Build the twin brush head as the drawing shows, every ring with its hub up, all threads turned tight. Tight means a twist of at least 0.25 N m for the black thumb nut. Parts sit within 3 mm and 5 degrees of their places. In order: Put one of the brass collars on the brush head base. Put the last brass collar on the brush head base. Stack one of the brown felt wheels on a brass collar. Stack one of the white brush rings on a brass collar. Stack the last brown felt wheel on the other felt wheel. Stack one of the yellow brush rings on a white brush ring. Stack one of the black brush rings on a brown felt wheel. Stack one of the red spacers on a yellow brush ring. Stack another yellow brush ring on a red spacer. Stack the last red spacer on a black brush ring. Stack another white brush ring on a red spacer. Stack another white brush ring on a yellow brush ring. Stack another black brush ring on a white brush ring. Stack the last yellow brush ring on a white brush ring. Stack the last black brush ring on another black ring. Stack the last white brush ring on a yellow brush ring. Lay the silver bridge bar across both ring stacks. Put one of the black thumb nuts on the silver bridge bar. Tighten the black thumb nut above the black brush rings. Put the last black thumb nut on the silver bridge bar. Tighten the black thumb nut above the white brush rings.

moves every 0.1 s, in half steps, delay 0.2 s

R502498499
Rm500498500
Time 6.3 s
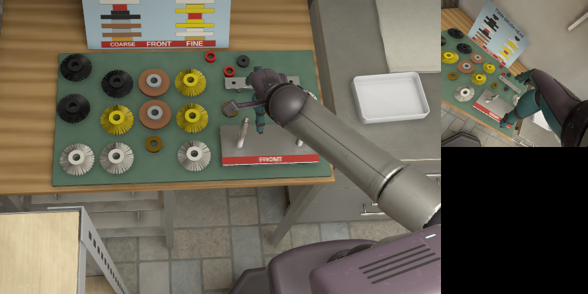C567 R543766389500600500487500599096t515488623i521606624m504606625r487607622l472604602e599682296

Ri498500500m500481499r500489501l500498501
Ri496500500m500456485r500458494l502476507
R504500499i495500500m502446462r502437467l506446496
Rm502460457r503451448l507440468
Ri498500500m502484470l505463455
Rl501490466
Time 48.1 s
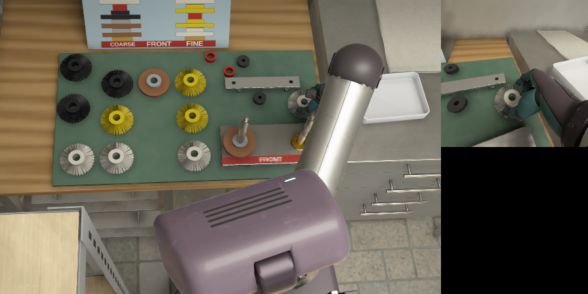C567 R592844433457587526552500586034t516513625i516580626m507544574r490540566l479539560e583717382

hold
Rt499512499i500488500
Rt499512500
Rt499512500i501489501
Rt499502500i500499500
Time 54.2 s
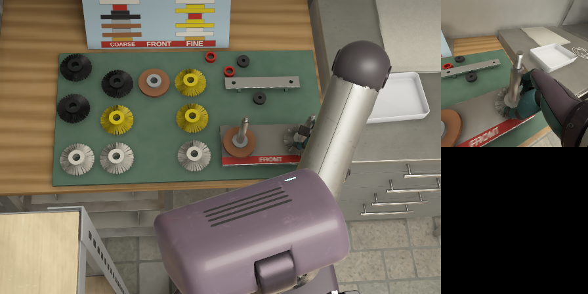C567 R586832401462587532564500577034t515514625i515580625m506544574r490541564l478539559e581705376

R499362498
R501358497
R482376504500496500500
R450408520500492500500
R416452538500486500500
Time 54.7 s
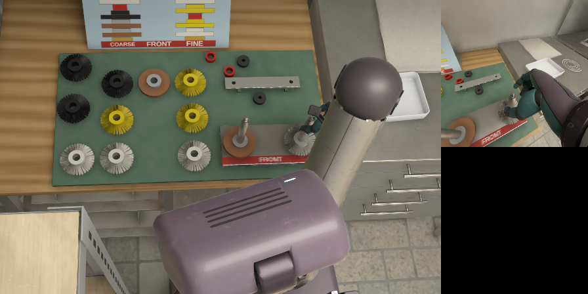C567 R586805401462587532564500577034t515514625i515580625m506544574r490541566l479539560e573680351

R392494550500482500500
R382524556500480500500e454518552
R377542555500480500500
R377548555500480500500
R379552553500480500500
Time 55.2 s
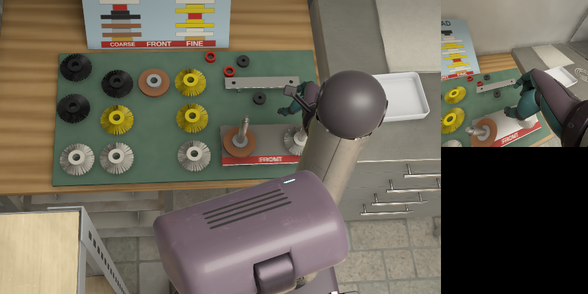C567 R567799410459587527555500583034t515514625i515580625m506544574r490541566l479539560e563673342

R380552552503478501500
R380552552503478501500
R380552552501480502500
R381552554500480500500
R381552554500480500500
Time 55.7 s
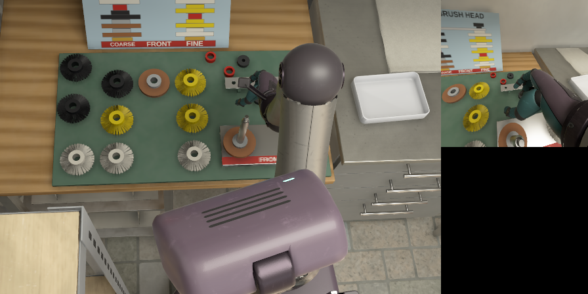C567 R541810422455587521541500591034t515514625i515580625m506544574r490541566l479539560e552682358

R381552554500480500500e432560549
R380552552502480499500
R380552552502480499500
R380552552502480499500
R381550554501480502500
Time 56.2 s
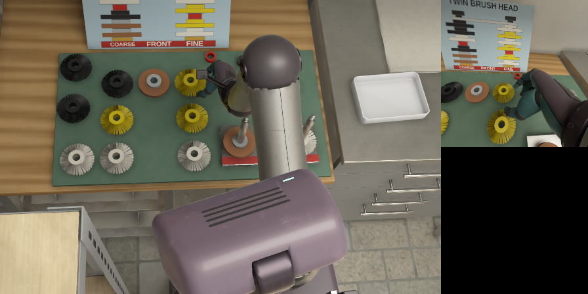C567 R515822434452587513527500596034t515514625i515580625m506544574r490541566l479539560e539694370

R387548552501482502500
R397544546501484502500
R418534537500486500500
R441524525500490500500
R464514517502494499500
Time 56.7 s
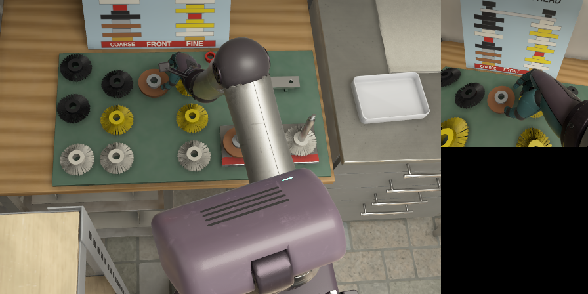C567 R491833445450587507514500599034t515514625i515580625m506544574r490541566l479539560e529709378

R482506508
hold
hold
hold
hold
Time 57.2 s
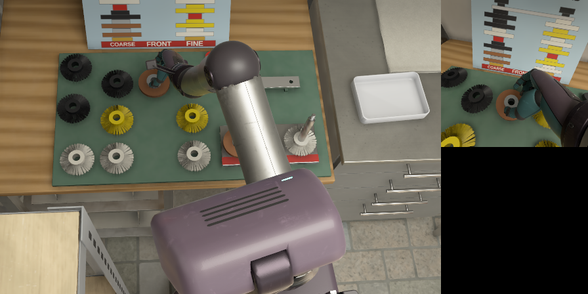C567 R484836448451587505510500599034t515514625i515580625m506544574r490541566l479539560e526714380

hold
hold
R504498499
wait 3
R503508497
R503520497
R503534497498498501500
R501542497
R502538499
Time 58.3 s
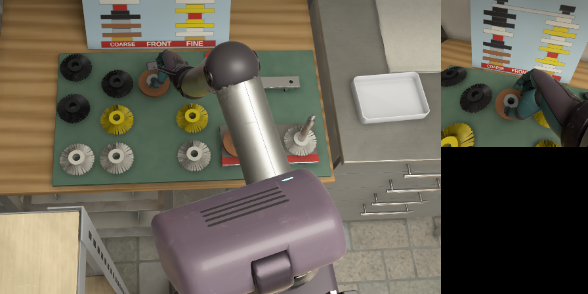C567 R484838448451587505510500599034t515514625i515580625m506544574r490541566l479539560e525715380

R501532497
hold
R501508497
hold
hold
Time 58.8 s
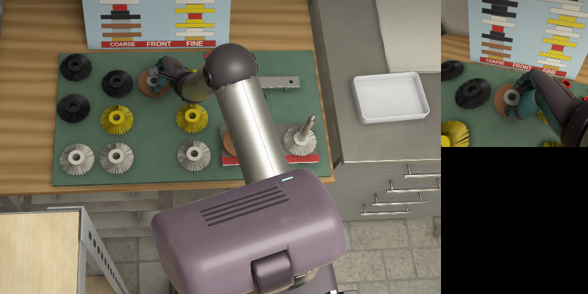C567 R484844448450587504509500600033t515513625i515580625m506544574r490541566l479539560e525722383

Rt499506500i500494500
Rt499512500i500488500
Ri500488500
Rt499510500i500494500
Rt499503499i500496499
Rt500509497i501489497m500500498r500500499l500500498
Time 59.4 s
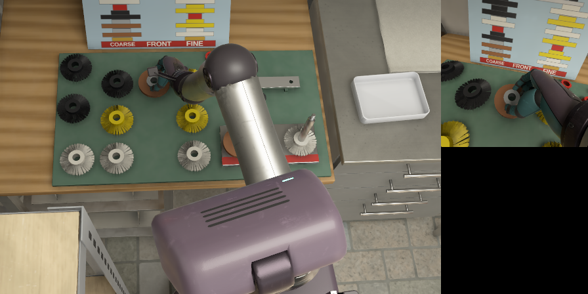C567 R484844448450587505509500600024t516520625i515572626m506544574r490541566l479539560e525722383

Rt500515496i502482496m500500497r500500497
R503502497500500500500t500518496i502482496m500500497l501500497
R502500495m500500497r500500497
R502486495m500500497r500500497l501500497
R504470494t501518496m500500497
R510440492t501515497i502485496m500500497r500500497l500500498
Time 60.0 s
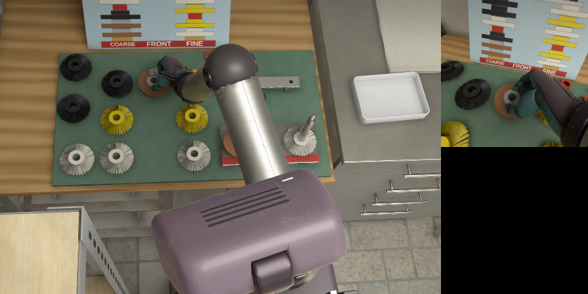C567 R484844448450586505509500600022t516521624i515570625m507544570r490541562l479539556e525721383

R516416486500502500500t501510498i501490498m500500497l500500498e514428468
R529396475500504500500t501508499i501492499m500500497r500501497e520408455
R543388464500506500500m500500497l500501498e527398444
R558388452500508500500t502509499i502491498m500501498
R570396444500510500500t502511498i502489497r499501499l500501499
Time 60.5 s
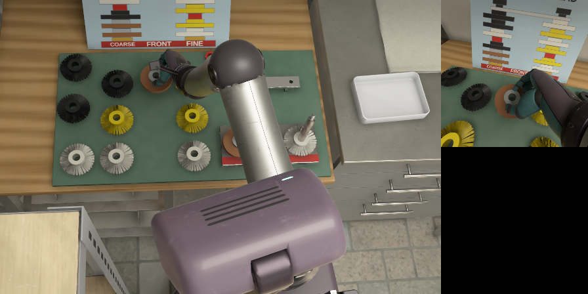C567 R487830445450587506511500599022t515520624i514571626m507544565r490541558l479539553e529706376

R578406437500512500500t502513498i502487497m500501499l500501499
R585416433498512501500t501515497i501486497r500501499
R591424426498514501500t501517496i502485496r500501499l500501499
R594432423498514501500t501518496i502483496
R596436422500514500500
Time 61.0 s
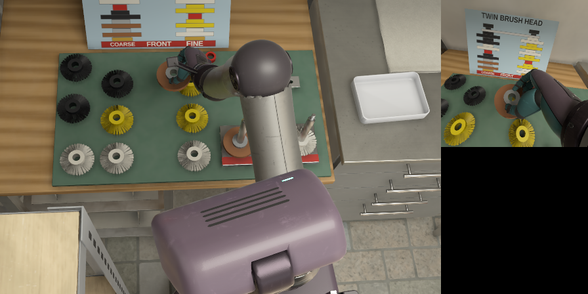C567 R500811435451587509518500598023t516520624i515570625m507545563r490542557l478541551e536690364

R598440422500514500500
R600442421500514500500t502517496i503482495
R599444419500514500500
R598448417500514500500
R598456417500516500500
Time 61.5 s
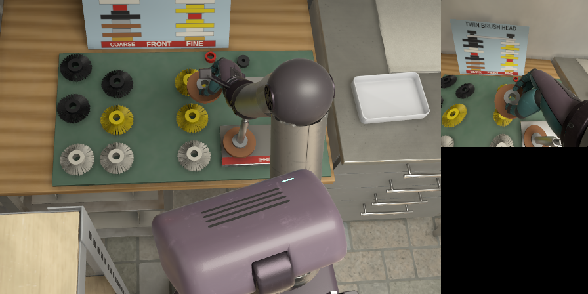C567 R520797419452586514529500596022t515521624i515570626m507545563r490543556l478542551e547675345

R590472424498514501500
R579488435498512501500
R556506455498508501500
R535516473t502515497i501485496
R517516488t502510498i500491498
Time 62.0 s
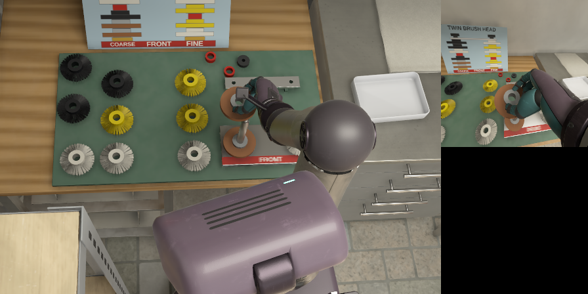C567 R540789403453586519538500592022t515521624i516570625m507545563r490543556l478542551e556668326

R507510495t502508499i501492499
R503504497t501508499
R501502497i501492498l500500501
hold
hold
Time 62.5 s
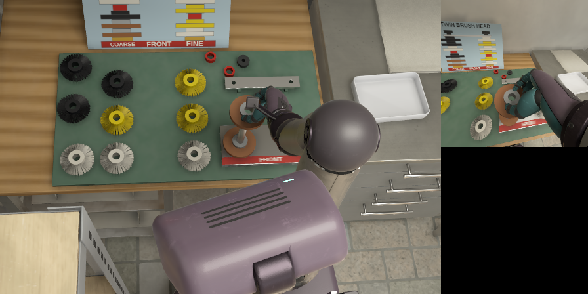C567 R544792399454586520540501592023t516520624i515571626m507545563r490543556l478542551e557668327

hold
hold
hold
R502510499
R503524501
R503540501
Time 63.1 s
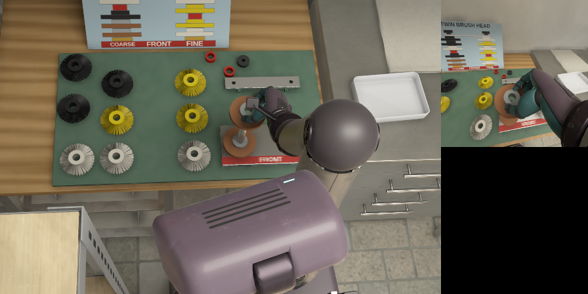C567 R544792399454586520540501592023t516520625i514571625m507545563r490543556l478542551e557668327

R502550499
R501554497e485532586
R501558497e484538588
R502566499502502499500e484550601
R502578499e487566617
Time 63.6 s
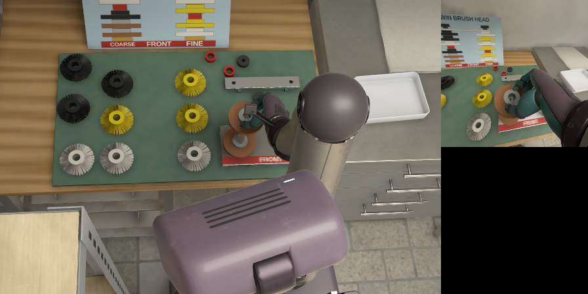C567 R544801399454586520540501592023t516520625i514571625m507545563r490543556l478542551e556672340

R502594499
R501604497
R501602497
R501590497
R503566497
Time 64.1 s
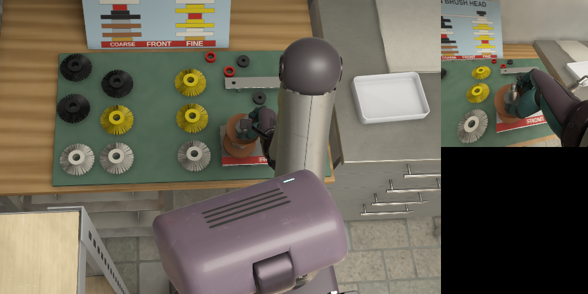C567 R544820400454586520541500591023t516520625i514570625m507545563r490543556l478542551e553687364

R503544497
R501524497t499509499m500500501
R501512497t499507499i501494499
Rt500502500i500498500m500499500
Rt501499500i500501500m500500499
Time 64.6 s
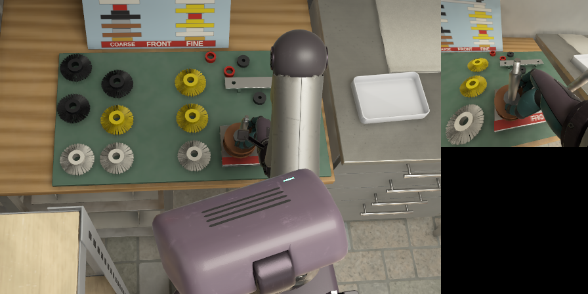C567 R544832400454586521541500591023t516520625i514570625m507545563r490543556l478542551e553703379

R501498497t501497500i500503500
Rt501495500i500505500
Rt500494500i500507500m500499505r500500503l501498503
Rt499496500m500499506r500499504l500499503
Rt499499500m500500506r500498507l501499505
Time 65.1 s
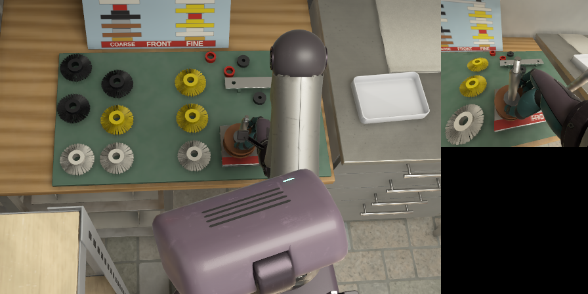C567 R544832400454586521541500591030t516516625i514575625m507545563r490543556l478542552e553704379

Rm500500506l500499503
R501490497i501501500m500499505r500501503l500500502
R501476497r500500502l500500502
R501452497r500500502
R502426499m500500501
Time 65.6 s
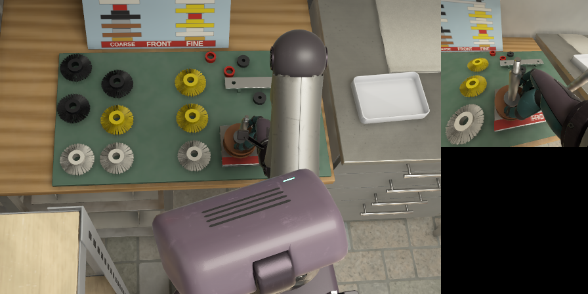C567 R544831400454586521541500591033t515514625i515580625m507543573r490541564l478540557e553703379

R502402499r500499501l501500501
R501382497
R499370498
R497364499l500499501
R479386512500496500500
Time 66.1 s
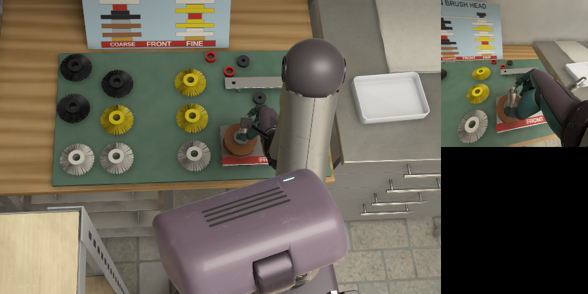C567 R544813400454586521541500591033t515514625i515580625m507543574r490540566l479540559e554686363

R446426534500494500500
R415474555499490498500
R396512568500488500500
R396542568500488500500e436538579
R405564561500490500500e428554597
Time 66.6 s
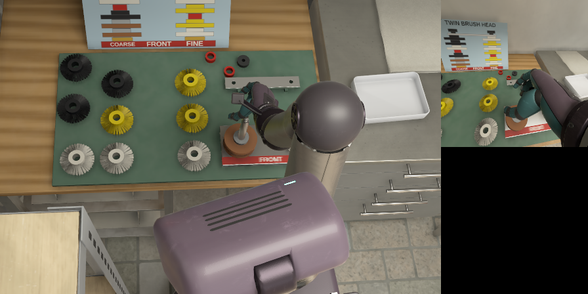C567 R535796406454587519538500593033t515514625i515580625m507543574r490540566l478539560e553671336

R418578552500492500500
R435588539
R453596529502496499500
R467602520
R477602514502498499500
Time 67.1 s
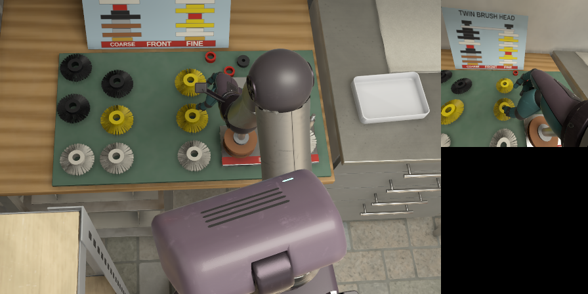C567 R516811418453587515531500595033t515514625i515580625m507543574r490540566l478539560e540682355

R486600507
R492584503
R497564499
R501540497501500502500
R502520499
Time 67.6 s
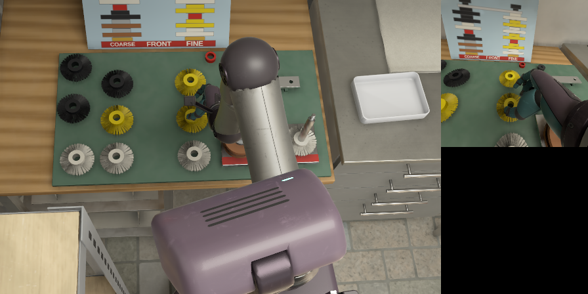C567 R512831420453587515530500595033t515514625i515580625m507543574r490540566l478539560e531700372

R504508499
hold
hold
hold
R501510497
R501522497
